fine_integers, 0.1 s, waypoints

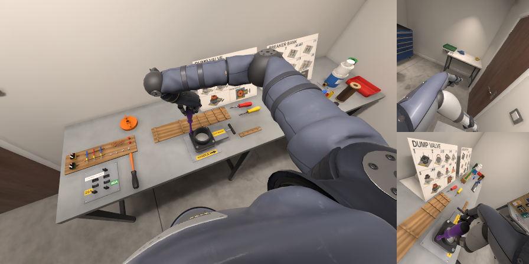R 520 -153 1118, -2 -2 -100, 8 -100 2, 20, tips 15 27 124, 25 64 125, 6 59 124, -10 43 56, -22 42 51. L 398 406 1462, 74 40 -54, 48 -88 0, 96, tips 15 12 123, 21 -106 124, 4 -106 125, -13 -107 122, -28 -104 102. Base. Head -22 57. Camera 115 -25 1614, 50 -21 -84, -38 -92 0
52006,-15290,111798,31224,1187,-362,2008,1480,2666,12396,2525,6434,12545,579,5912,12424,-1037,4260,5599,-2189,4167,5113,39806,40561,146232,-24872,-6347,-13577,9600,1505,1199,12309,2109,-10568,12423,399,-10622,12529,-1252,-10690,12154,-2811,-10441,10220,0,0,0,-3898,10001

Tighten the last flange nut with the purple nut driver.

52299,-15562,112119,30251,7801,-118,507,1765,4901,11692,2185,4792,11965,568,5321,12228,-1011,4224,5606,-2123,4081,5143,39812,40383,146311,-24864,-6340,-13585,9600,1505,1199,12309,2109,-10568,12423,399,-10622,12529,-1252,-10690,12154,-2811,-10441,10220,5,5,0,-3877,9980
